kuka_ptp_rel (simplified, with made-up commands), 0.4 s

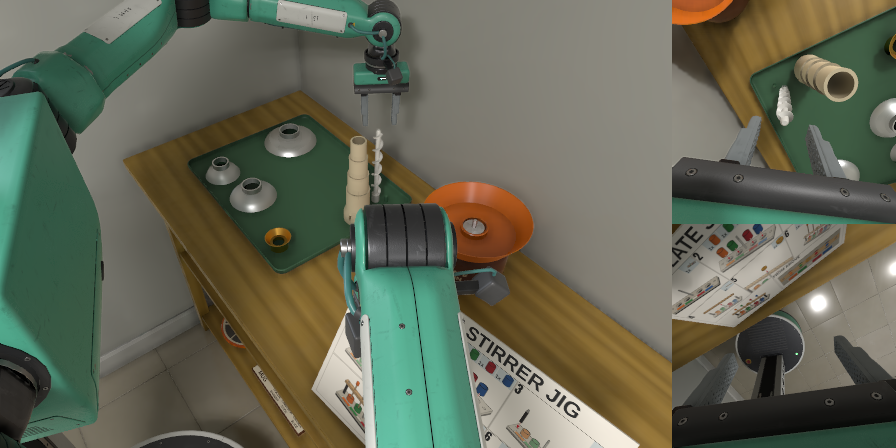R joints 98 50 -84 124 -79 98 -106, 460 -198 354, 0 0 -100, 0 -100 0, 110. L joints 102 51 -113 73 -76 79 -86, 686 434 244, 0 -5 -100, -97 26 -1, 52. Torso joints 759. Camera 332 -462 878, 19 68 -71, 96 -29 -2

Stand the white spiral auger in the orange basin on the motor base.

L: PTP_REL {A1 -1.15, A2 0.03, A3 -0.05, A4 -0.11, A5 -0.29, A6 -1.03, A7 -0.13}
L: GRIP(48.5)
